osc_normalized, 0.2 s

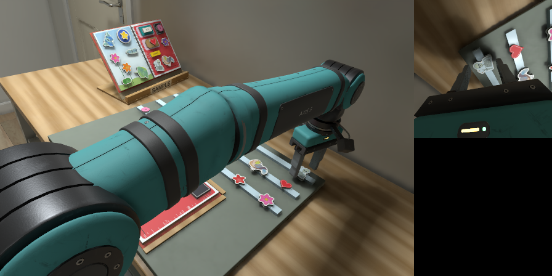R 921 -61 44, 0 0 -100, -94 34 0, 57. Camera 345 -199 492, 64 50 -59, 66 -74 9

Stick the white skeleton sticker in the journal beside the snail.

[0.001, 0.000, -0.013, 0.001, 0.001, 0.005, 0.69]
